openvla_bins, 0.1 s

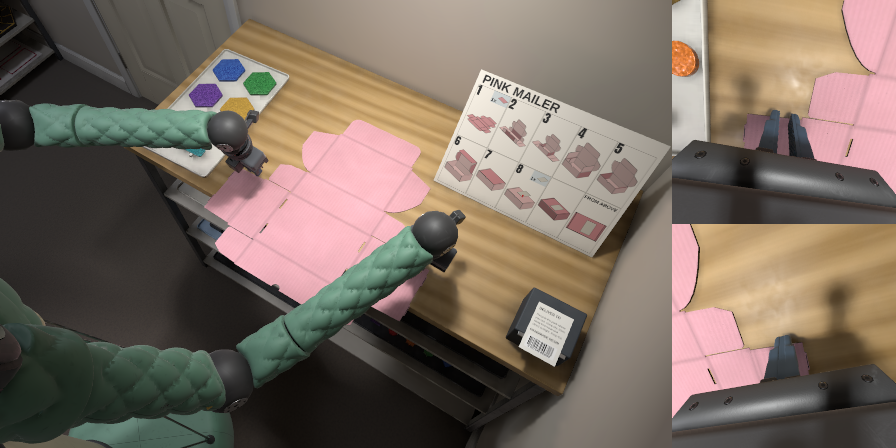R 205 82 1173, 6 31 95, 84 50 -21, 0. L -213 -143 1302, 12 30 95, 81 52 -27, 14. Base. Camera 1095, -2 -48 -87

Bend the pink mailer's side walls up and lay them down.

126 131 122 143 116 136 35 121 132 119 145 136 142 28 128 128 128
